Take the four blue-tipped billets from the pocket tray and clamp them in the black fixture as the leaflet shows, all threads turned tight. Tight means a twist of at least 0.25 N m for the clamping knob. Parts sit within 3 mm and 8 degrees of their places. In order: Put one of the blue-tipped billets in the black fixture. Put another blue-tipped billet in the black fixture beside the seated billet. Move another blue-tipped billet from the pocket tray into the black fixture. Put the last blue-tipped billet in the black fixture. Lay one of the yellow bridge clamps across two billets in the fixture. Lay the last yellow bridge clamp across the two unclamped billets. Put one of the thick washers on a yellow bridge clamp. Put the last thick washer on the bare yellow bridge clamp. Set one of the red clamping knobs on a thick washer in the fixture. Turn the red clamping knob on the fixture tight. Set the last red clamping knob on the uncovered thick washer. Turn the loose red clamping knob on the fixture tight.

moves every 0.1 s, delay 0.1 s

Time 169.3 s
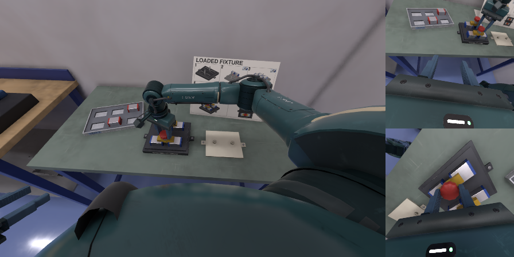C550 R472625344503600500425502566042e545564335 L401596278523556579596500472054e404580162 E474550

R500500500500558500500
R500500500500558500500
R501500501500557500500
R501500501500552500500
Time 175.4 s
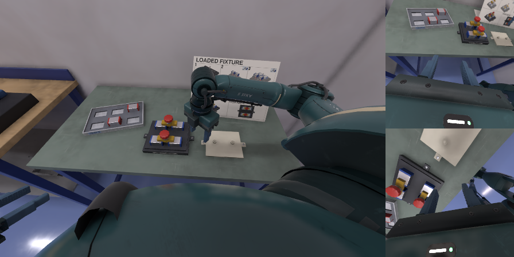C550 R509607330503600500570498429057e581564328 L401595278523556579596500472054e404580162 E474550

hold
hold
hold
hold
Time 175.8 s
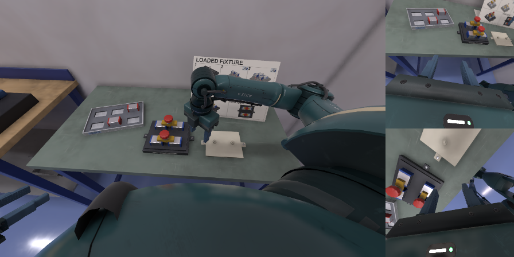C550 R509607330503600500570498429057e581564328 L401595278523556579596500472054e404580162 E474550

hold
hold
hold
hold
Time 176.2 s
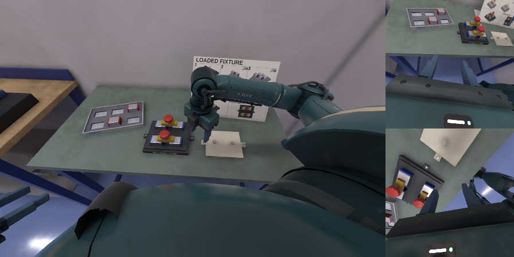C550 R509607330503600500570498429057e581564328 L401595278523556579596500472054e404580162 E474550

done
